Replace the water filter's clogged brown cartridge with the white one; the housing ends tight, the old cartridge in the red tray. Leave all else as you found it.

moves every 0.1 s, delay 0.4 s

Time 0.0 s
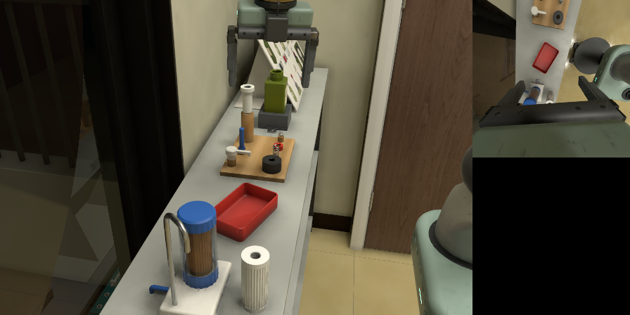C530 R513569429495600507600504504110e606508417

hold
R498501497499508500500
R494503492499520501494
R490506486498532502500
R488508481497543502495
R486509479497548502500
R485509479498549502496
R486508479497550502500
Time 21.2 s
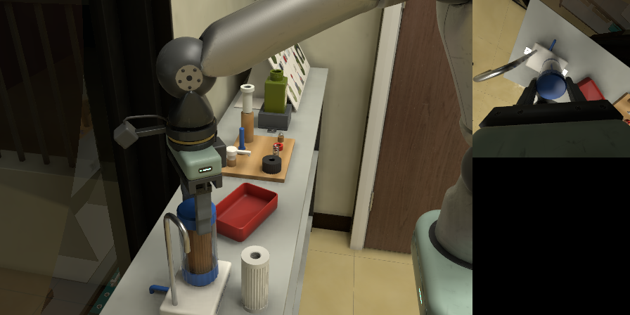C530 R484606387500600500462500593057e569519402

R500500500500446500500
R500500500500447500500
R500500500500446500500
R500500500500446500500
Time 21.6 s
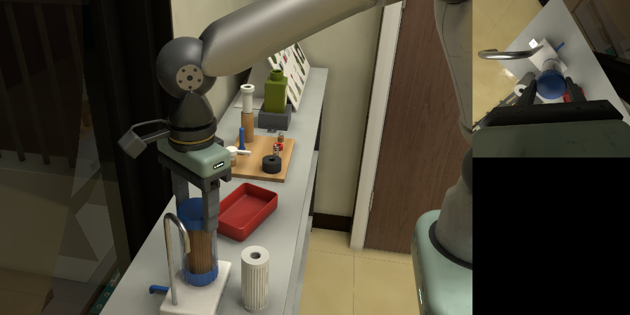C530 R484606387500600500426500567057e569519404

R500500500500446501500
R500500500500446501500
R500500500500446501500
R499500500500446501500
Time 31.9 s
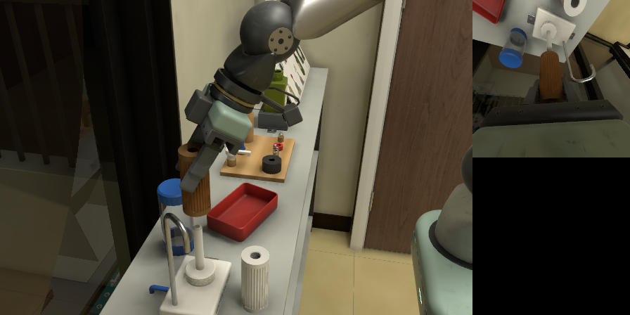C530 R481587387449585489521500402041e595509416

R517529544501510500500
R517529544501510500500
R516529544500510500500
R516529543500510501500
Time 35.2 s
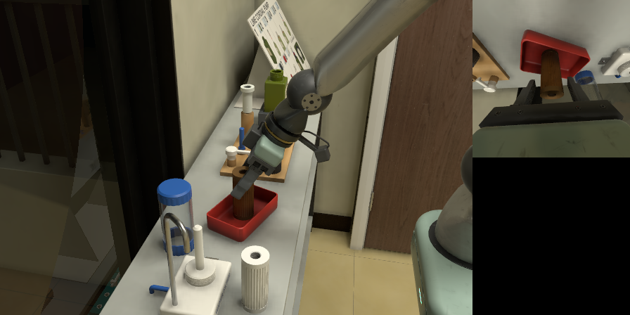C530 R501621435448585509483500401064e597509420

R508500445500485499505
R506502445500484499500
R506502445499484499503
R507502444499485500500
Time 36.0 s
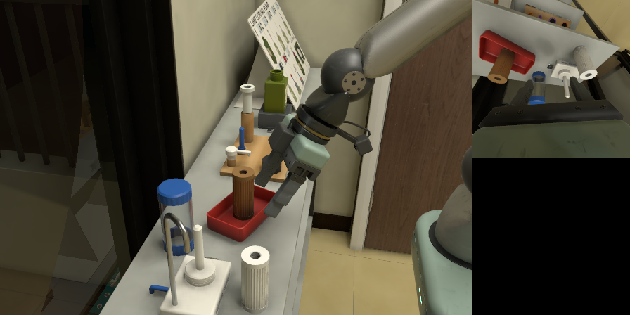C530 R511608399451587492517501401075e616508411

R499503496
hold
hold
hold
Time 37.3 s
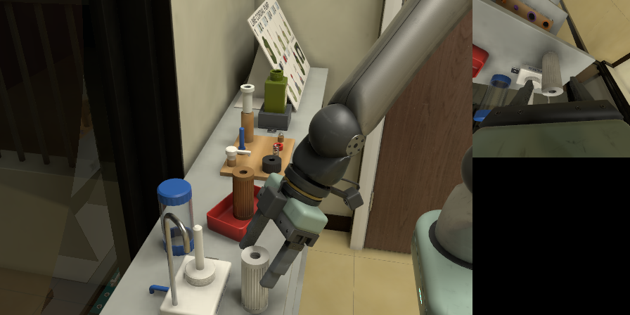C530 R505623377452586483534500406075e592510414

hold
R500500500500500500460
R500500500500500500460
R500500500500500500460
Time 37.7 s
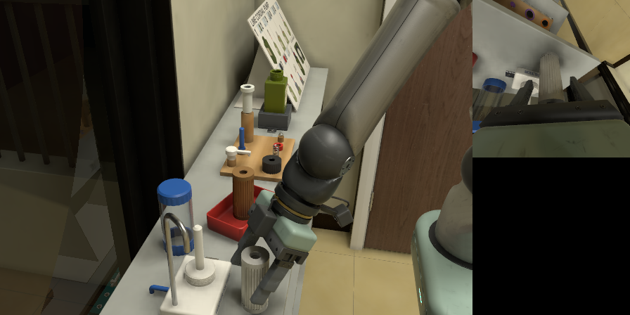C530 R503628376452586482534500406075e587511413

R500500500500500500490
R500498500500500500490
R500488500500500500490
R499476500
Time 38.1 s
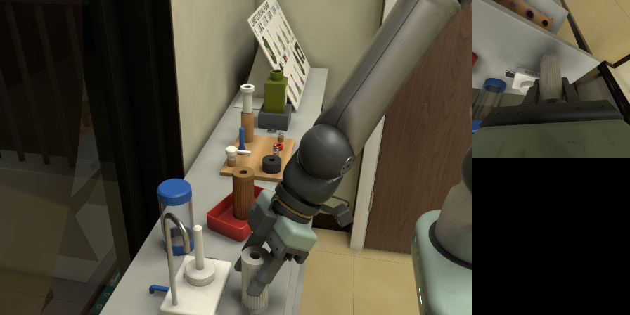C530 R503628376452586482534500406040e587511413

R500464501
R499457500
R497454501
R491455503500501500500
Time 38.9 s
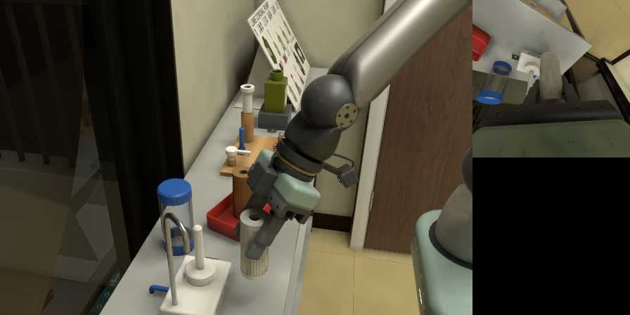C530 R502608376452586483534500406040e601508413

R470494513500505501500e476504512
R482501508500503501500
R492502504
hold
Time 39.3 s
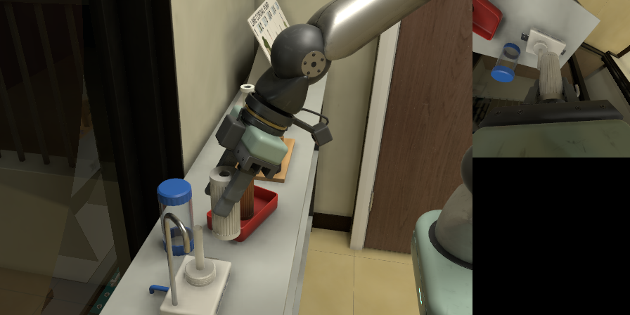C530 R490594382451586486528500404040e598509415

R500500500
hold
R500501500
R500506500
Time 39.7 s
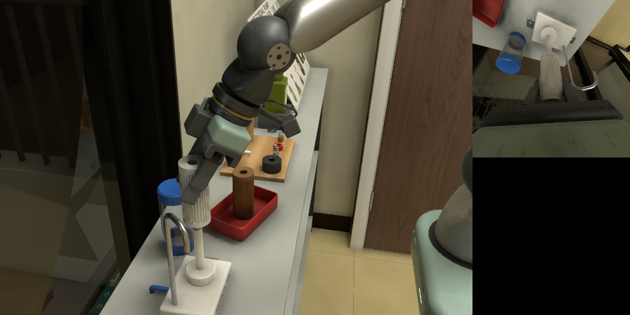C530 R481593386450586488523500403040e590510419

R500512500
R500515500
R500517500
R500526500
R500535500
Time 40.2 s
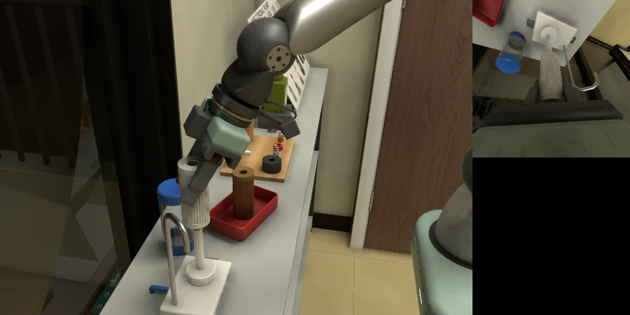C530 R480594386450586488523500403040e590510419

R500535500
R500529500
R500521500
R500514500
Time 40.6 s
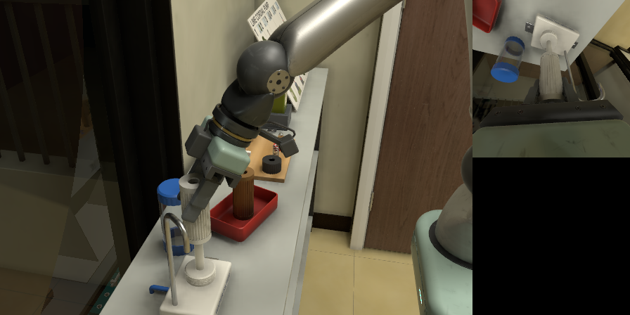C530 R480603386450586488523500403040e586511420

R500507500
hold
hold
R500502500500500499524
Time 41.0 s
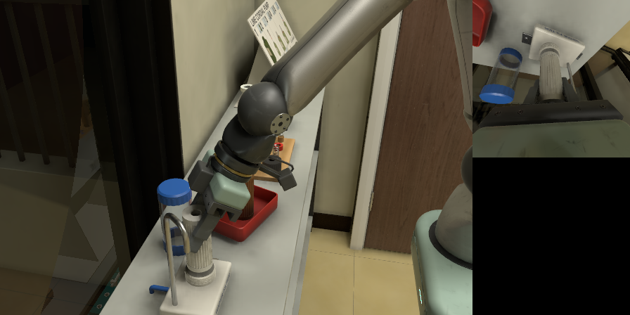C530 R481616386450586488523500403040e579514420

hold
hold
hold
R502494500
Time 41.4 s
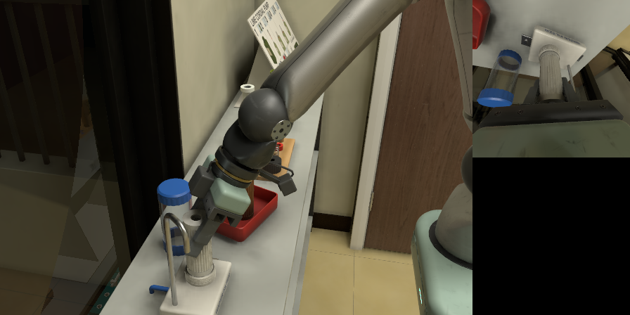C530 R480617386450586488523500403040e578514419

R506483501
R510471503
R513461506501499499500
R509461511505492496503
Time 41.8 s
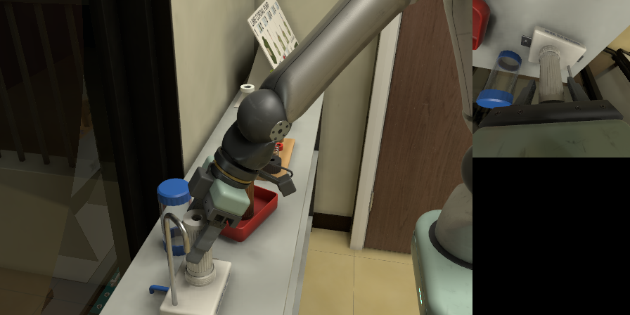C530 R481618386451586488523500403064e578514419

R500470519511481492500
R491484526515473488504
R486494529516470486500
R483499529514469485504
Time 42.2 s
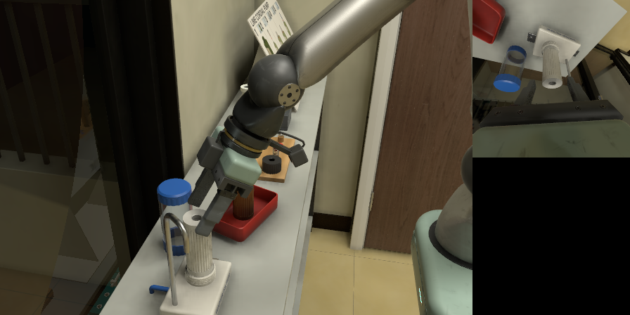C530 R485604388452587488525501403064e588511419

R482500529512468485500
R483501528510467485503
R485503526508466485500
R488508521505469489500e466524519
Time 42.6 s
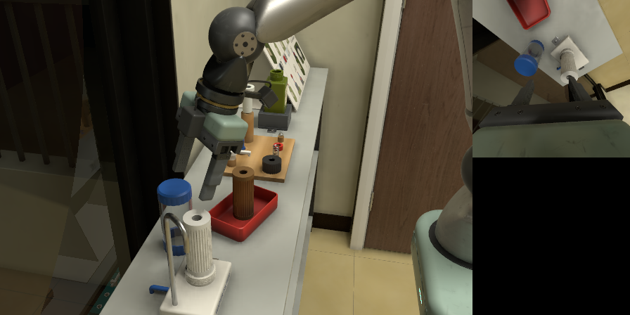C530 R481597399472596493562512423075e583513425

R494513511503475494500
R498512504501484498500
R499506500500492500500
R500502501
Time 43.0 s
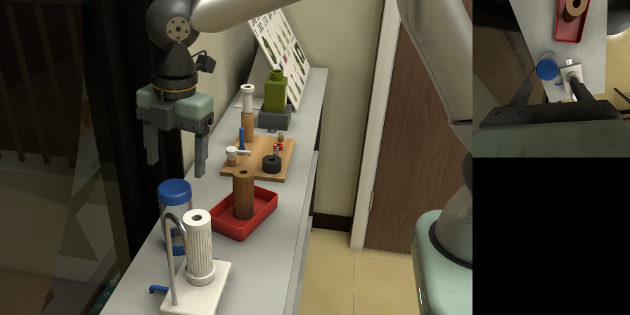C530 R474598411496600498593503465078e564523434

hold
hold
hold
R500509500501500500500
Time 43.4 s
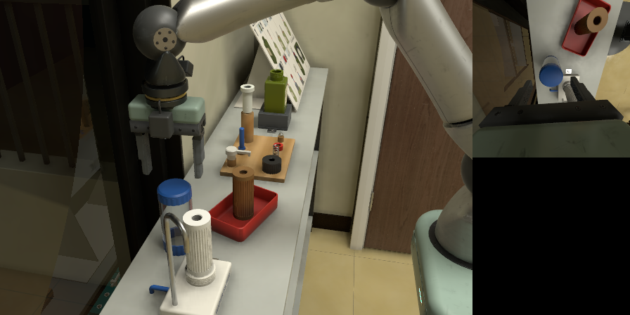C530 R473602413500600499599500485078e558527438

R500518500
R499521500
R500519500
R500516500
R500512500
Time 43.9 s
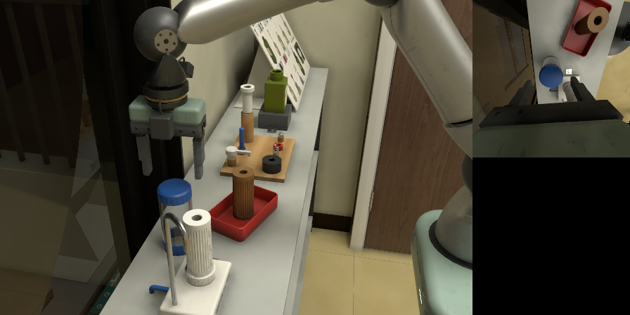C530 R473604413500600500599500485078e558527438

R500507500
hold
hold
R500500500500500499460
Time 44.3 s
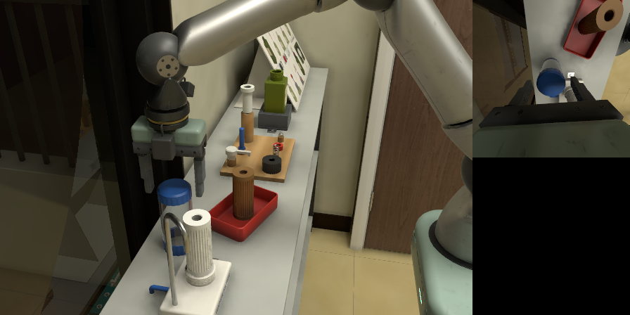C530 R473612413500600500599500485078e556529439

R500500500500500499460
R500500500500500500460
R500500500500500501490
R500498500500498500490
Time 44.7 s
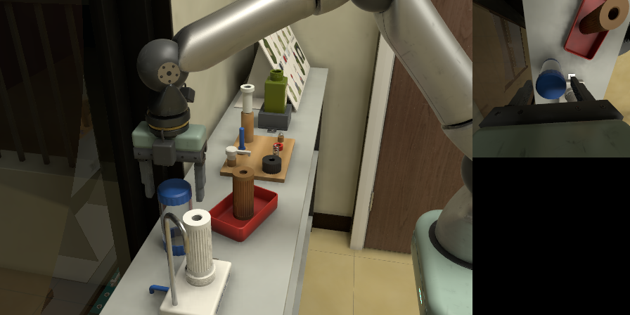C530 R473614413500600500599500485078e555529439

R500488500500490500490
R500476500500480500500
R500463500500469500500
R499455500500461500500
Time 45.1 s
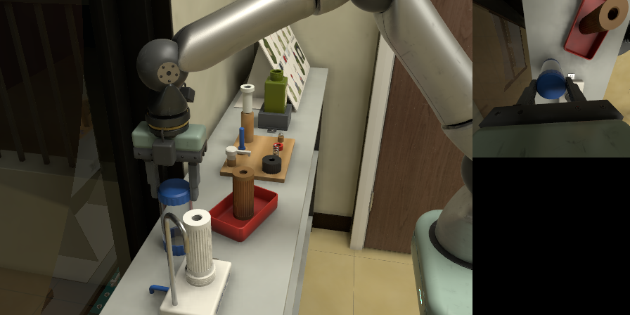C530 R473614413500600500599500485057e555529439

R500451500500458500500
R500452498500457500500
R503456492500456500500e499502503
R507463484500454500500e498501502
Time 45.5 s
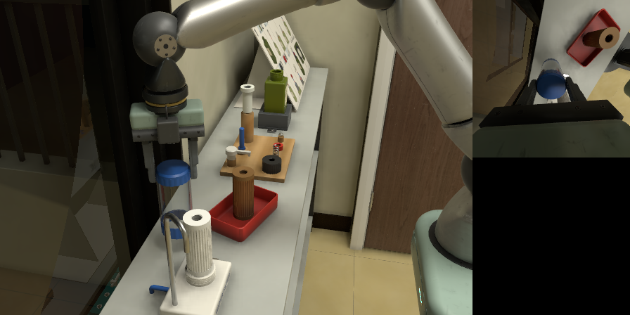C530 R473601413500600500598500522057e557528440

R512474472500454499500
R516484462500455499500
R518490457500457500500
R518493459499461500500
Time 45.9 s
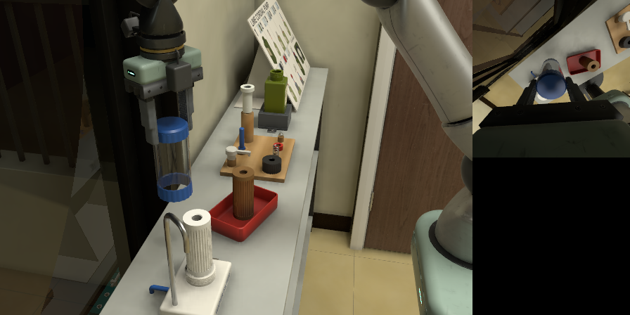C530 R474581410500600500563500578057e558528441

R514499469499471500500
R508504481499481500500
R504504491499491500500
hold
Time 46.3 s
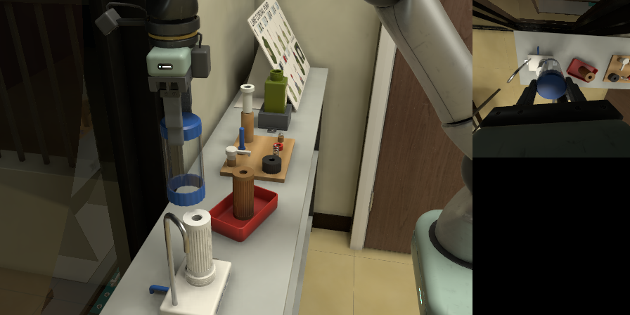C530 R481574394500600501501499600057e558527439

hold
hold
R500507501
R500516501501499500500
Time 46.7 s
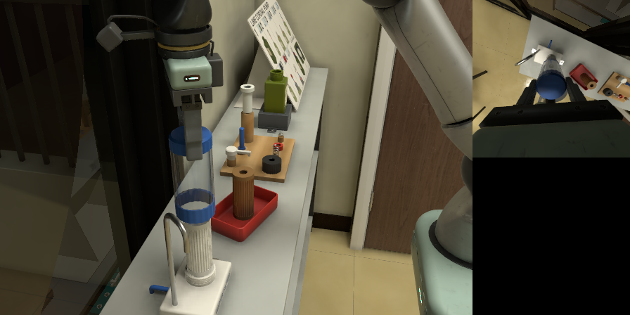C530 R484575387500600500477500597057e558527438

R500525501501495500500
R501531500500490500500
R500536501499486500500
R500539501500484500500e489514514
R500535500500485500500
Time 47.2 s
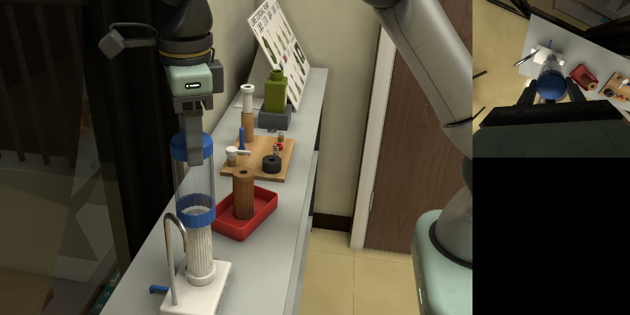C530 R484579387500600500476500597057e558528439

R500527500500489500500
R501518500500494500500
R500512500
R500509500
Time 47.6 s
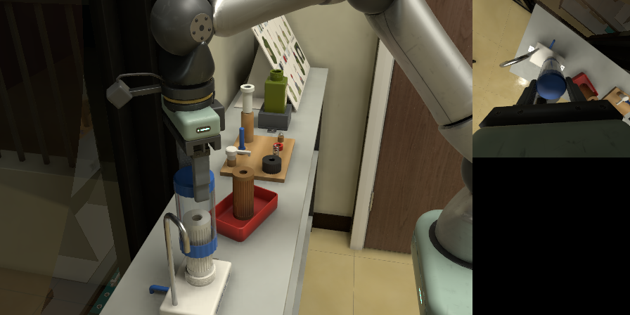C530 R484594387500600500458500591057e554532444

R500508500
R500505501
R500502501
hold
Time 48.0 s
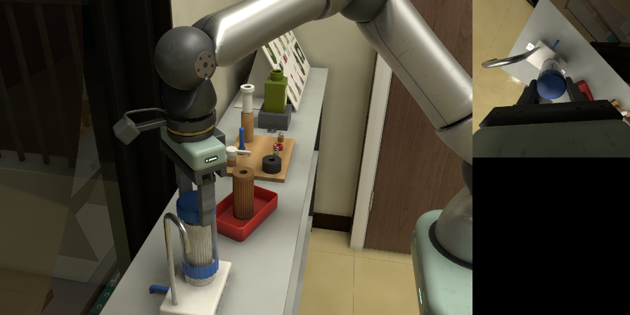C530 R484603387500600500448500586057e552535446

hold
R500502501500512500500
R500502501500525500500
R500502501500539500500
R500502501500549500500
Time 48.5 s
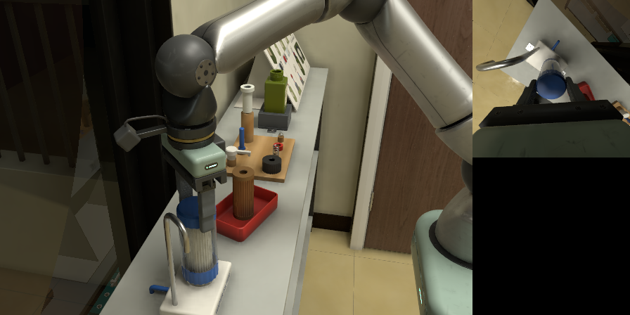C530 R484605387500600500448500586057e551535446

R500502501500553500500
R500502501500555500500
R500502500500555500500
R500502500500555500500
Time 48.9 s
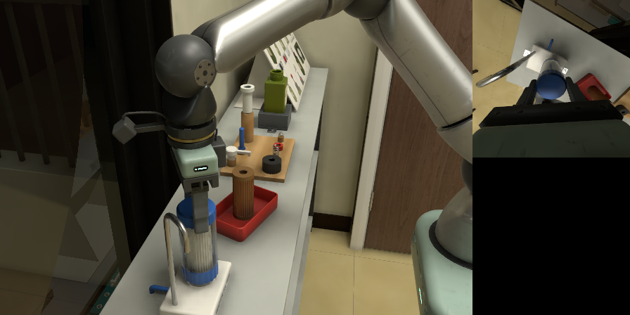C530 R484605387500600500480500598057e553532443

R500502500501554500500e506493487
R500502500501555500500
R500502501500555500500
R500502500500554500500
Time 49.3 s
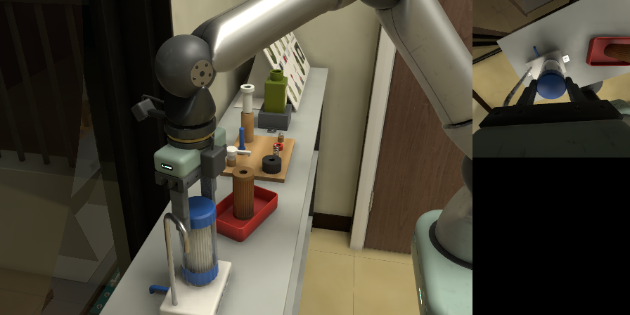C530 R484606387500600500558500582057e558527436

R500502500501554500500
R500502500501555500500
R500502500501555500500
R500502500500554500500
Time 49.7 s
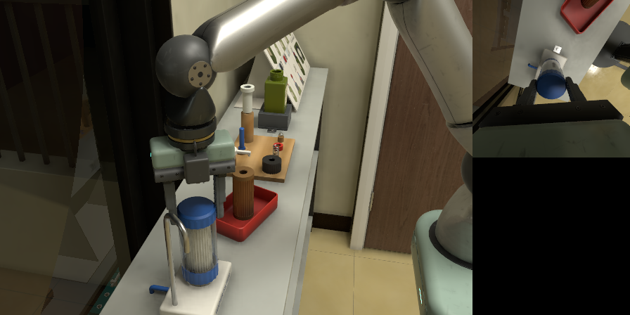C530 R484606387500600500599500514057e561524430

R500502500500554500500
R500502500500555500500
R500502501500555500500
R500502501500554500500
